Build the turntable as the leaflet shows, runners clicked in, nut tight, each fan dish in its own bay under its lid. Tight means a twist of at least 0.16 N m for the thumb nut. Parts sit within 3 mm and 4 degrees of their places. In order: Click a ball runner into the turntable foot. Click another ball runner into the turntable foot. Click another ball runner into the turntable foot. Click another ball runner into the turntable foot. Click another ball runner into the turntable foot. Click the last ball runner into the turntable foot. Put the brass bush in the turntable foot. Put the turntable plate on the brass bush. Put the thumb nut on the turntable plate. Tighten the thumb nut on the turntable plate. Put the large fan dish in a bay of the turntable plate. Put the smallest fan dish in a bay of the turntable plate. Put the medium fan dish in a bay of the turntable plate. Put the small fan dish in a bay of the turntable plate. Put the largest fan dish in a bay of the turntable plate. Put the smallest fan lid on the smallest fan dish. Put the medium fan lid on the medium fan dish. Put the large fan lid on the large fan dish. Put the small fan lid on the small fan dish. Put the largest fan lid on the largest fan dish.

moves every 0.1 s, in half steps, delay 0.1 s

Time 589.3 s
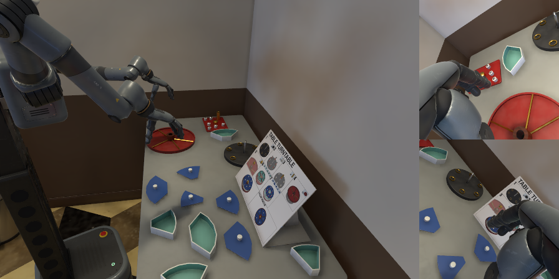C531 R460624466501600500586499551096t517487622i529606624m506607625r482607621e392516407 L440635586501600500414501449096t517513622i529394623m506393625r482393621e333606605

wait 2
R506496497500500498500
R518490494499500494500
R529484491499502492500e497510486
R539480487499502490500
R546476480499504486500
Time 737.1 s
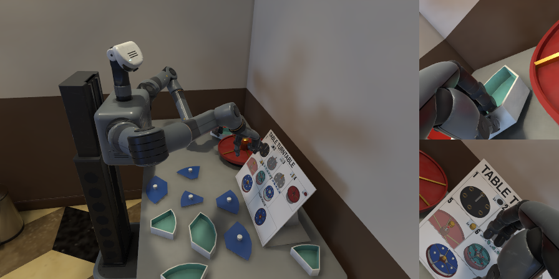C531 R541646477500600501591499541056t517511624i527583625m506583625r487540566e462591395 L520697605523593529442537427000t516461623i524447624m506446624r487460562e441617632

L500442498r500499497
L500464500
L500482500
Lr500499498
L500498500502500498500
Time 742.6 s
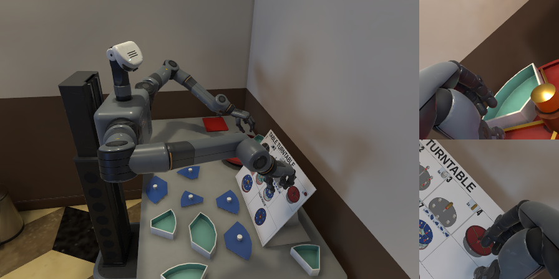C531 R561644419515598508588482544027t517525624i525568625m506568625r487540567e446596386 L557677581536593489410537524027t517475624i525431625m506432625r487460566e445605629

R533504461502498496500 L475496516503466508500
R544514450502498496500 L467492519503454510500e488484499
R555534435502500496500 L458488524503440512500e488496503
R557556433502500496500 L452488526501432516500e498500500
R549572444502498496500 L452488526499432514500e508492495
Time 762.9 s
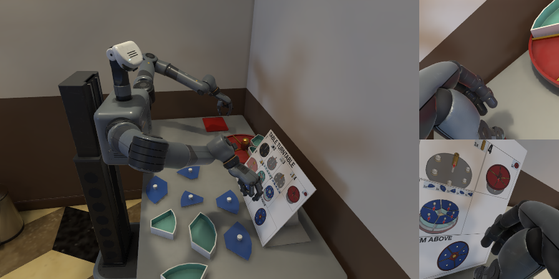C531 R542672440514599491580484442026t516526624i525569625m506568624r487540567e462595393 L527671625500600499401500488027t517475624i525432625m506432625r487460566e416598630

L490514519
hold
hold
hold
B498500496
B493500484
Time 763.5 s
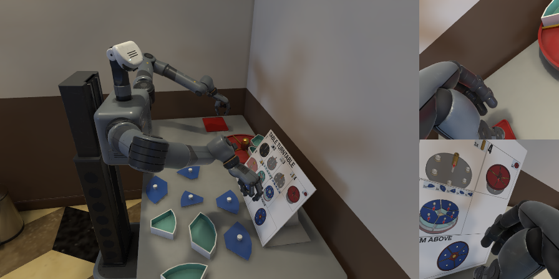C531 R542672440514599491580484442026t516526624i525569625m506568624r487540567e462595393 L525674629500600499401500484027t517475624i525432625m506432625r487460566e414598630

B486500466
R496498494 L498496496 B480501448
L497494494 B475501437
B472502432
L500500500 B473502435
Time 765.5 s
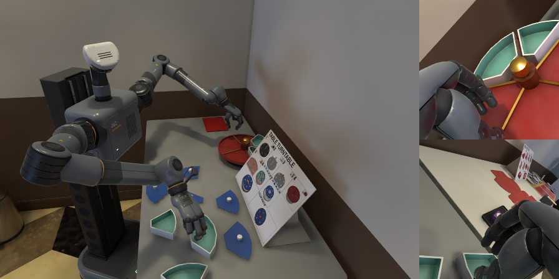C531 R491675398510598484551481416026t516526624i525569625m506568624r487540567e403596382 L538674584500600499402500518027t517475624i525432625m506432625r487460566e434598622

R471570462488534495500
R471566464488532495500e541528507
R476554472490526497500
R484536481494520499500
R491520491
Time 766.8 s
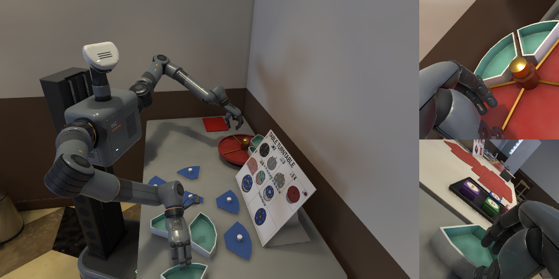C531 R483695387506595469520469407026t516526624i525569625m506568624r487540567e414606383 L539674584500600499402500518027t517475624i525432625m506432625r487460566e434598622

hold
hold
R498510500t500506500i500495500m500495500
R498520500500498500500
R498528500t500506500i500495500m500495500
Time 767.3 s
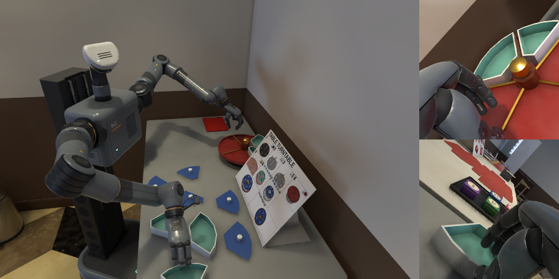C531 R483696388507595469520469407021t516528624i525566625m506566625r487540567e414606383 L538674584500600499402500518027t517475624i525432625m506432625r487460566e434598622

R498530500498500500500t500505500i500495500m500495500e506526497
R498524500t500505500i500495500m500495500e504526498
R498516500500500500500t500505500i500495500m500495500e500516498
Rt500505500i500495500m500495500
Rt500506500i499495500m500495500
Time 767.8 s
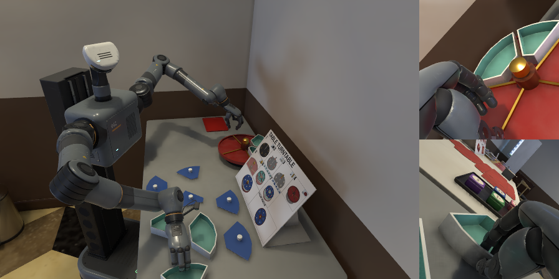C531 R482702388506595469520468407006t517536624i525559625m506558625r487540567e415611383 L539674584500600499402500518027t517475624i525432625m506432625r487460566e434598622

Rt500506500i499494500m500495500
R500500500t501507498i500496499m500497499
Rt503521491i499490496m500491495r500500498
Rt505533482i499483491m500484490r500500497
Rt506536479i498481490m500482489
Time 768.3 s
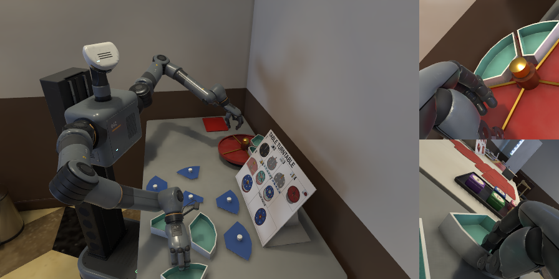C531 R482702388506595469520468407000t516540624i524555625m506556625r487540565e415611383 L539674584500600499402500518027t517475624i525432625m506432625r487460566e434599622

Rt506536480i498480490m500482489r500500497
Rr500500497
R500494500
R502472504500498500500r500500497
R505448514500494500500
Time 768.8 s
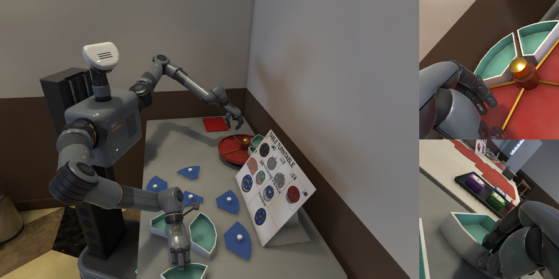C531 R482701387506595469521468407000t516541623i524555624m506555624r487540561e415611383 L539674584500600499402500518027t517475624i525432625m506432625r487460566e434599622

R513436539498480500500
R524436566498466500500r500501498
R531448584500458500500e507476507
R534464589500456500500e517480511
R534472593500454500500r500501499e519488508
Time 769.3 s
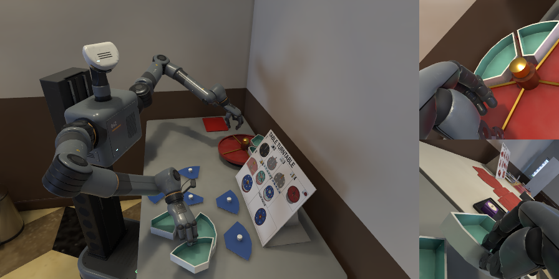C531 R488687403514595472544468416000t516541623i524555624m506555624r487541558e413605383 L539674584500600499402500518027t517475624i525432625m506432625r487460566e434598622

R532474592500454500500e519490510
R532474592502454498500e521488514
R534474591502454498500e521488514
R536472591500452500500e521488514
R534472589500452500500e519490512
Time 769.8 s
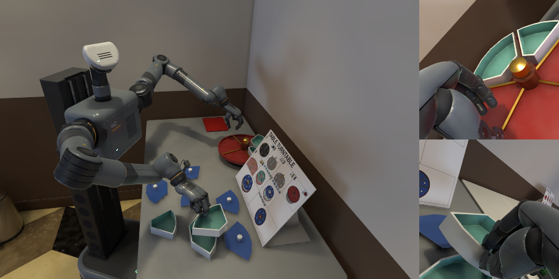C531 R498680428524595480575469442000t516541623i524555624m506555624r487542557e419602386 L539674584500600499402500518027t517475624i525432625m506432625r487460566e434598622

R534472591500454500500e521488512
R534472591502454500500e524488518
R536472591502452498500e524490520
R536472589502452498500e524486522
R536472589500454500500
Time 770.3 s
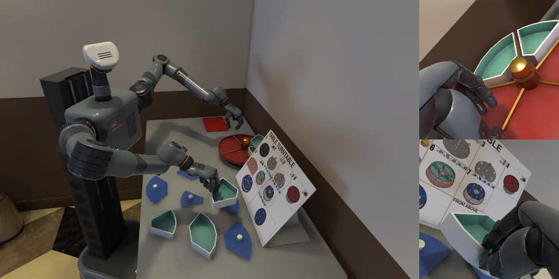C531 R508673453530595492593469479000t516541623i524555624m506555624r487542557e425598390 L539674584500600499402500518027t517475624i525432625m506432625r487460566e434598622

R536472589500454500500
R536472591502454500500e530492528
R536472589502454498500e531488530
R536472591502452498500e533488535
R538472589502454500500e535492539
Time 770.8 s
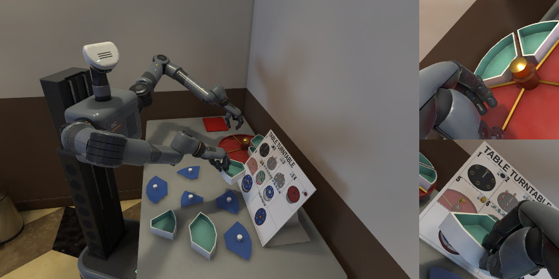C531 R517666478530595505593469520000t516541623i524555624m506555624r487542557e434595398 L539674584500600499402500518027t517475624i525432625m506432625r487460566e434598622

R538472589502454500500e536488545
R538470591502454500500e539484553
R538474589502454500500t508535481m500481489r500501499e537482559
R538478589502454498500e538480573
R540486589502454498500
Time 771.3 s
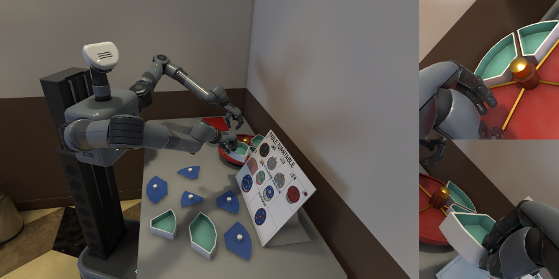C531 R527660503525595517576470558000t516541623i524555624m506555624r486542557e444590412 L539674584500600499402500518027t517475624i525432625m506432625r487460566e434598622

R540494589502454500500
R540514589502454500500
R539536585502458500500
R532562570502466500500
R522578548502476500500
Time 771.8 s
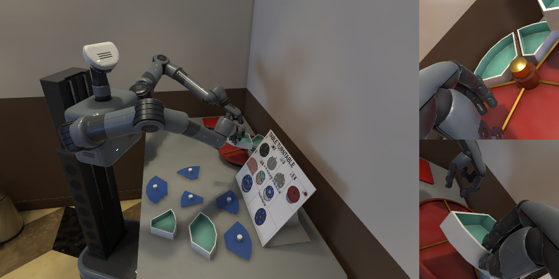C531 R536664527516595526546470584000t517541623i524555624m506555624r486543556e455591439 L539674584500600499402500518027t517475624i525432625m506432625r487460566e434598622

R510574525502488500500
R505554508502496498500
R502528500
hold
hold
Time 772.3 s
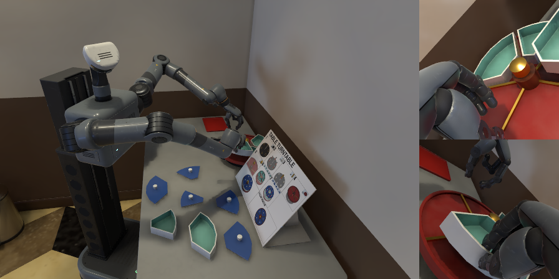C531 R539679532514595527538470587000t517541623i524555624m506555624r486543556e459606448 L539674584500600499402500518027t517475624i525432625m506432625r487460566e434598622

hold
R499514494504500500500
R497530492508500497500
R497538494
R500536498
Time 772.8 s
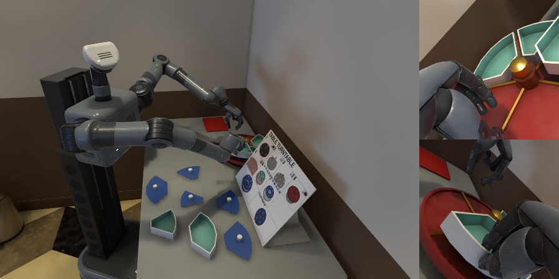C531 R538683531515594530538467586000t517541623i524555624m506555624r486543556e460610446 L539674584500600499402500518027t517475624i525432625m506432625r487460566e434598622

R498530502
R498520502
R498510500
R500502498
hold
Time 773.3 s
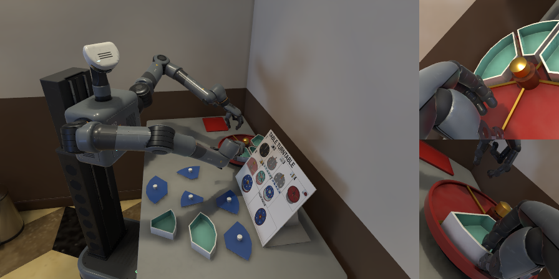C531 R538689531515594530538467586000t517541623i524555625m506555624r486543556e460616446 L539674584500600499402500518027t517475624i525432625m506432625r487460566e434598622

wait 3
Rt503519493i499489496m500490495
R500498500t500499500i500499500m500499500
Ri500501500m500501500
R500498500t500499500i500501500m500502500
Rt500499499i500502499m500502499
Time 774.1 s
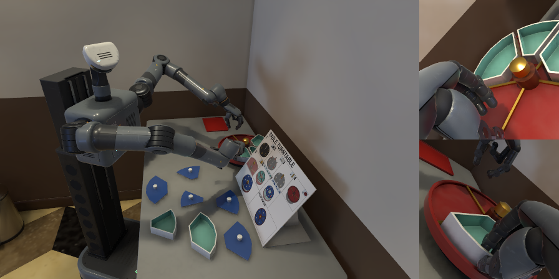C531 R538689531515594530538467586002t516538624i524557625m506556625r486543556e460616446 L539674584500600499402500518027t517475624i525432625m506432625r487460566e434598622

R500494500t500498499i500503499m500502499
R500474498t500491500i501509500m500508500r500499504
R497454492t500487500i501511500m500510500r500499505 L498498498
R491452469498508500500t500490500i501507500r500499505 L493486485
R483462441498514502500t500495500r500499505 L485478465500498502500
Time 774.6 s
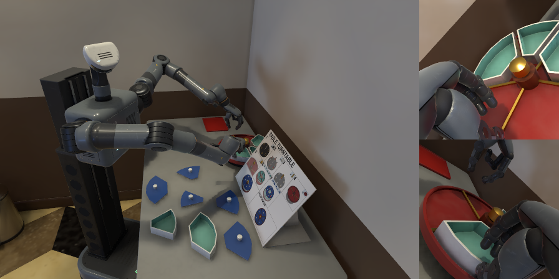C531 R538682530515594530539466586021t516528623i525567624m506566624r487542560e460612444 L538673583500600499402500518027t517475624i525432625m506432625r487460566e434598622

R477472414498520502500r500499505 L473488438500496502500
R473478398498524502500r500499504 L462504413502494502500
R471482392498524502500 L457512401502492504500
R471484392498524502500 L455514397500492504500
R471486394496526504500r500500501 L455516397500494504500
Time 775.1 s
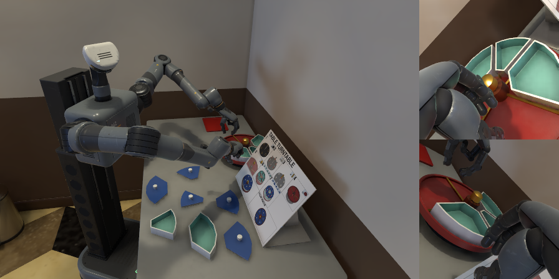C531 R532676504520595525556468577026t516525623i525568624m506568624r487540566e452603420 L529673563498600500401498513027t517475624i525432625m506432625r487460566e436598621

R471486394496526504500 L455516397500494504500
R471486394496524504500 L453514400500494504500
R473486398498524504500 L456514403500494504500
R476488412498522504500 L463512417500494504500e565490464
R479490423498518502500 L470510426498496504500e561494461
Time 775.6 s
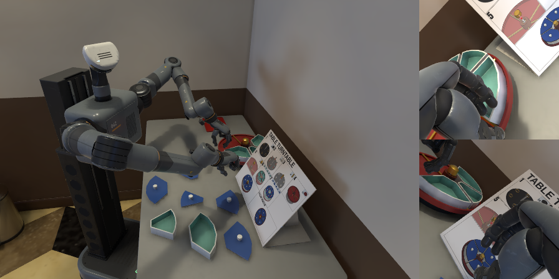C531 R524672476522596518573471562026t516525623i525568624m506568624r487540567e436598399 L517677536494600500400494507027t517475624i525432625m506432625r487460566e451600616

R482490433498516502500 L474508434498496502500e555480457
R481490423498518504500 L464514427498494504500e562408408
R476486408498522504500 L460510413500494502500e573458413
R473486392498524504500 L455512399502492502500e580486407
R473486390498526504500 L451516394502492504500e578498399
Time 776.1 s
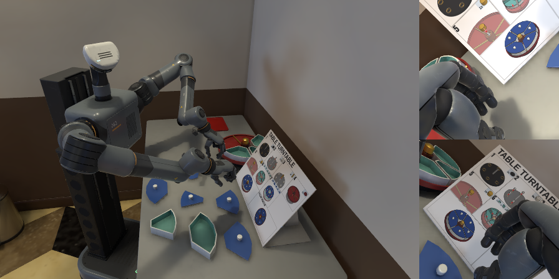C531 R518668454523597513584474548026t516525623i525568624m506568624r487540567e422594390 L508680515491600499400491502027t517475624i525432625m506432625r487460566e468591601

R473484392498526504500 L457514397500494504500e565492390
R473484394496526504500 L455514399500494504500
R473484396496526504500 L455512399500494504500
R473484392498526504500e435496487 L453514398498494504500
R473484392498524504500e432512484 L455516397498494504500
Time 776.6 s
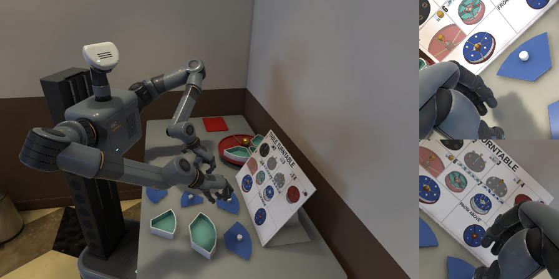C531 R511664425522597506594477526026t516525623i525568624m506568624r487540567e403588385 L495684488488599500401488495027t517475624i525432625m506432625r487460566e485592571

R473484392498526504500e435518486 L455516397500492504500
R473484394498526504500e439524487 L455514397500494504500
R473484392498526504500e445526491 L455514397498494504500
R473484392498526504500 L457514399498494504500
R475482394498526504500 L457514399498494502500e479528397
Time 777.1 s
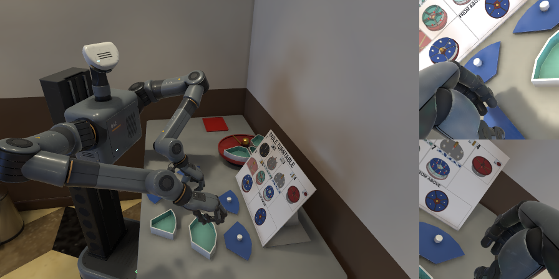C531 R503660396520598501598480504026t516525623i525568624m506568624r487540567e385593381 L483688460484599499402484489027t517475624i525432625m506432625r487460566e488597541

R475484396500524504500 L455514399498494502500e471526400
R476486402500524504500 L458512403498494504500e466530409
R479494419498520504500 L465516423498494504500
R488506449498512502500 L478522452
R494510476500506500500 L490518477
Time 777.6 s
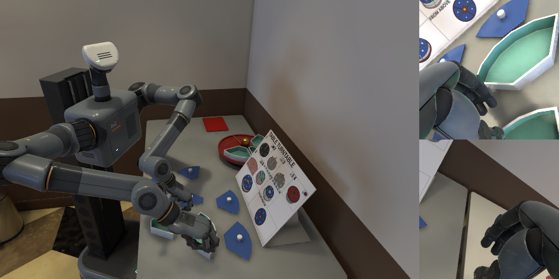C531 R496657370517599498597483483026t516525623i525568624m506568624r487540567e377595382 L472693436481598497403480483027t517475624i525432625m506432625r487460566e481605516

R499504494 Le461434467
Le474444480
L502496500e502502502
L500502502e530564522
hold
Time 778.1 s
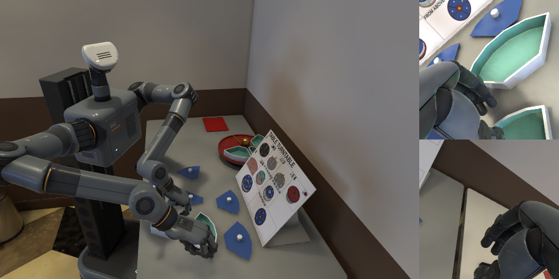C531 R496658369517599498597483482026t516525623i525568624m506568624r487540567e377595381 L471694434481598497403481484027t517475624i525432625m506432625r487460566e477602511

R502500500
hold
hold
hold
L498510500500498498500t500496500i500504500m500504500
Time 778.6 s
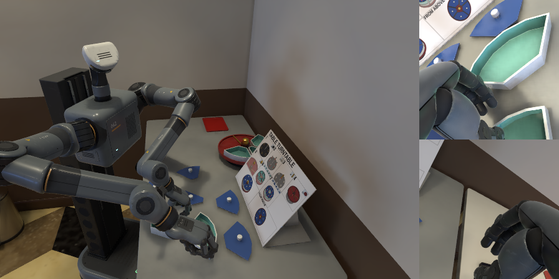C531 R496658368517599498597483482026t516525623i525568624m506568624r487540567e377595381 L471695434481598497403481483027t517475624i525432625m506432625r487460566e479607513

R500500502 L496522500t500495500i500505500m500505500
L494530499t500495500i500505500m500505500
L496532498t500496500i500505500m500505500
L498526500t500496500i500505500m500505500
L500516502t500496500i500505500m500505500
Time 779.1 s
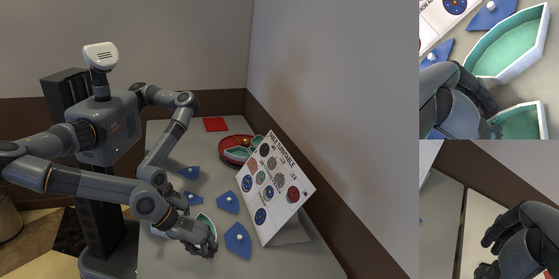C531 R496658368517599497597483482026t516525623i525568624m506568624r487540567e377595381 L470701434482598497403481483014t517469624i525438625m506438625r487460566e479611511

L500508502t500496500i499505500m500505500
L500502500t500496500i499505500m500505500
Lt500495500i499506500m500506500
Lt500495500i499505500m500501500
Lt500499499i500502499m500502499
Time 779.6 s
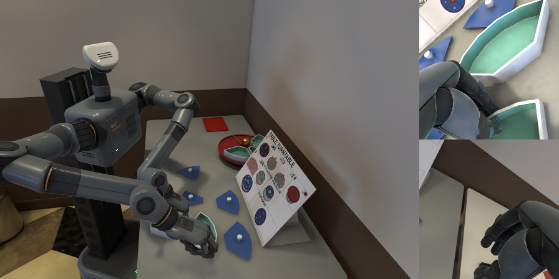C531 R496658369517599497597483482026t516525623i525568624m506568624r487540567e377595381 L471703434482598497403482483002t517464624i524445625m506445626r487460566e479612511

Lt502485494i499507496m500508495r500500499
Lt504472487i499514493m500515492r500500497
Lt505464481i498519491m500518490
Lr500500497
L500494502r500500497
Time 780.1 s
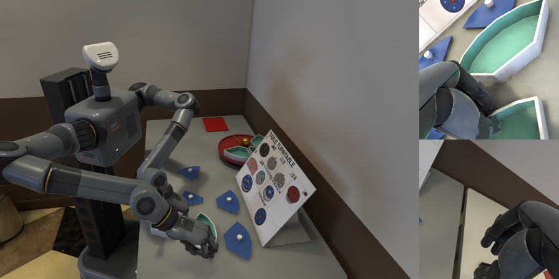C531 R496658369517599497597483482026t516525623i525568624m506568624r487540567e377595381 L470703434482598497403482483000t516461623i524447624m506447624r487460564e479612511

L502472504
L507450511500498500500r500500497
L519442538500492500500e520456540
L536444567500486500500r500499497e527452560
L547458586500482500500e533462578
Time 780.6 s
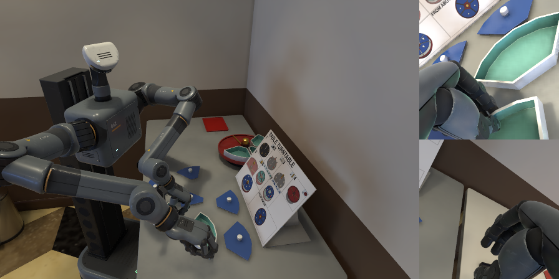C531 R496659368517599498597483482026t516525623i525568624m506568624r487540567e377595381 L473693439483598496404482479000t516461623i524447624m506447624r487460560e481607515

L552472596500480500500e531470586
R502500502 L553482600502478502500r500499499e515448577
R500500500 L553484600502478502500e520480591
L551482598500480502500e518496599
L551484600500480502500e510492597
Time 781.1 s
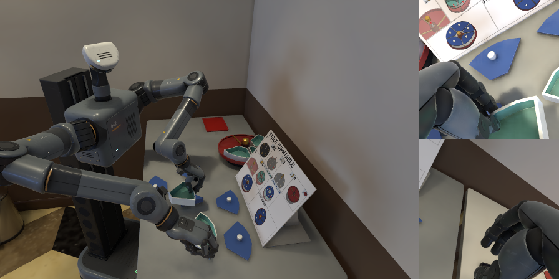C531 R496659368517599498597483482026t516525623i525568624m506568624r487540567e377595381 L487686464483598492410482461000t516461623i524447624m506447624r487458557e488597538

L553482598502478500500e500480590
L552484596502478500500e493482587
L552484596500480500500e488486589
L550482596500480500500e481488588
L551482598502480502500e477490584
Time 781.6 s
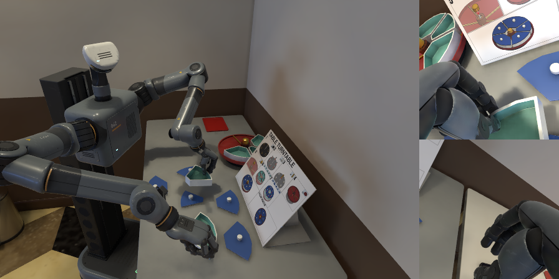C531 R496658368517599498597483482026t516525623i525568624m506568624r487540567e377595381 L502682490485598489419481445000t516461623i524447624m506447624r487458557e488594563

L551482598502480502500e473494579
L551482598500478500500e468496575
L552484596500478500500e466496569
L552482596500480500500e463498565
L553482598500480500500e463502559
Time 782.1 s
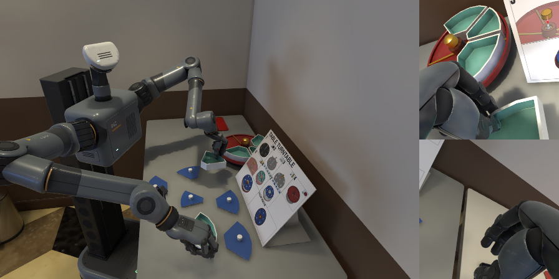C531 R496658369517599498597483482026t516525623i525568624m506568624r487540567e377595381 L516678516487598486431481430000t516461623i524447624m506447624r487458557e480592585

L552482596500478500500e463502555
L550482596500478500500e464502547
L550482596500480500500e467502539
L552482596500480500500
L553482598500480500500
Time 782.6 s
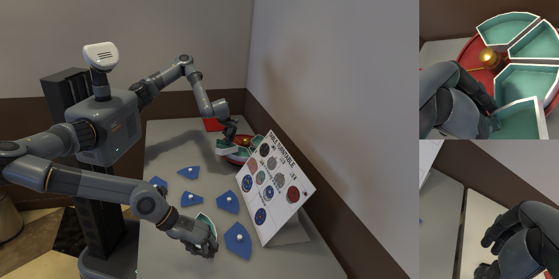C531 R496658369517599497597483482026t516525623i525568624m506568624r487540567e377595381 L530673543490598483446481418000t516461623i524446624m506447624r487458557e470592599

L551484598502478500500
L550482596502478500500
L552482596500480500500
L552482596500480500500e493500507
L550484594500480500500e500498500
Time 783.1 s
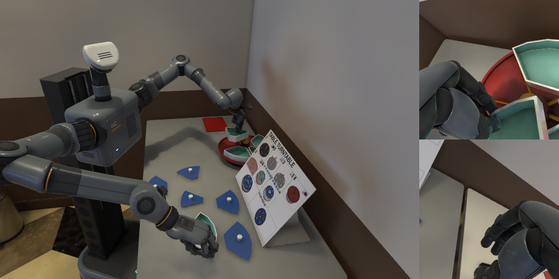C531 R496658369517599497597483482026t516525623i525568624m506568624r487540567e377595381 L545668569493598482463481409000t516461623i524446624m506447624r487458557e465594605

L552488596500480498500e506502496
L550500594500480498500
L545524582502482500500
L536546569500484500500
L522554542500490498500
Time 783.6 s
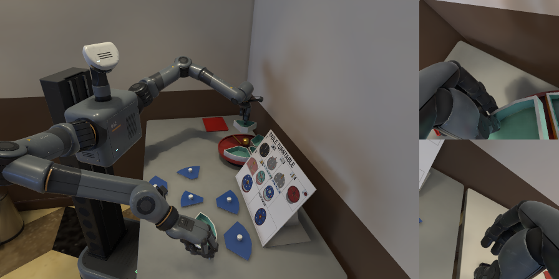C531 R496658369517599497597483482026t516525623i525568624m506568624r487540567e377596381 L558670593496598481480480404000t516461623i524446624m506447624r487458557e467596604

L510548519
L500528502t507466482i498519491m500516491r500499499
hold
hold
L500498500
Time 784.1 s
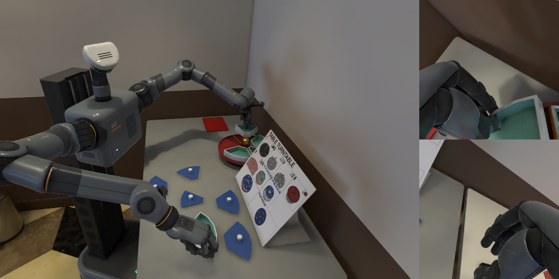C531 R496658369517599497597483482026t516525623i525568624m506568624r487540567e377595381 L560679597497598481482481403000t517461623i524446625m506447624r486457556e470600602

L500500500
L498504498504502498500
L498510496508504497500
L496522496506502497500
L498532496504502498500
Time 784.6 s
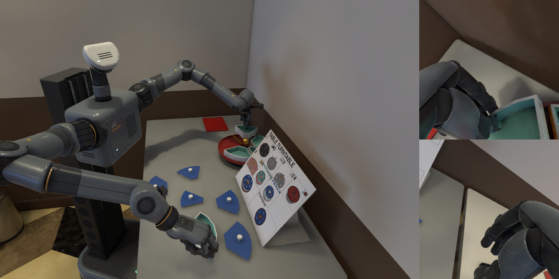C531 R496658369517599497597483482026t516525623i525568624m506568624r487540567e377595381 L560680597498599484480484403000t517461623i524446625m506447624r486457556e470600602

L498534500
L498532500
L498526500e509504493
L500518500
L500508500
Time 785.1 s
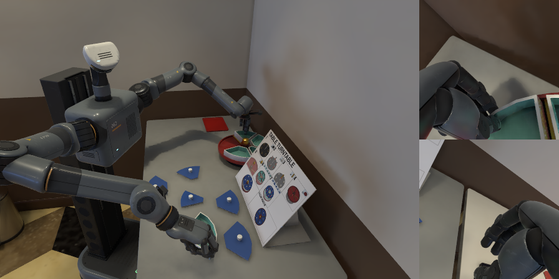C531 R496658369517599497597483482026t516525623i525568624m506568624r487540567e377595381 L560689596499599486480486403000t517461623i524446625m506447624r486457556e472602601

hold
hold
hold
hold
Lt504473487i499515493m500511493
Lt501490497i500505498m500504498
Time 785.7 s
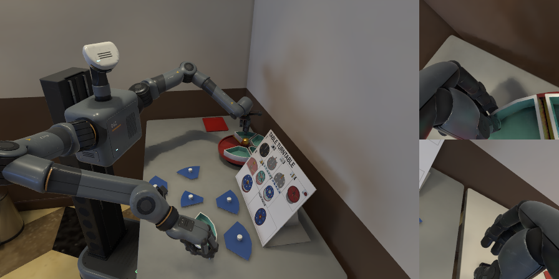C531 R496658369517599497597483482026t516525623i525568624m506568624r487540567e377595381 L560690596499599486480486403000t517461623i524446625m506447624r486457556e473602601

Lt500501500i500499500m500499500
L500498500t500501500i500499500m500499500
L500498500t500501500i500498500m500498500
L500494500t500501500i500498500m500498500
L500472500t500505500i501494500m500493500r500501502
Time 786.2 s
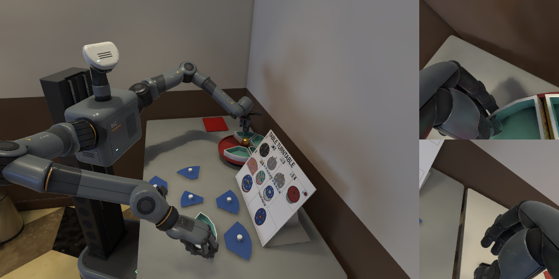C531 R496658369517599497597483482026t516525623i525568624m506568624r487540567e377595381 L560689596499599485480486403004t517464623i524444625m506445624r486457556e473602601

L498446496t500512500i501489500m500488500r500501505
R498500500 L494424482500502500500i501489500m500489500r500503506
L489414463500506500500t500506500r500502506
L478428436498510502500i500497500r500501505
L472452412498512502500r500500504e492476497
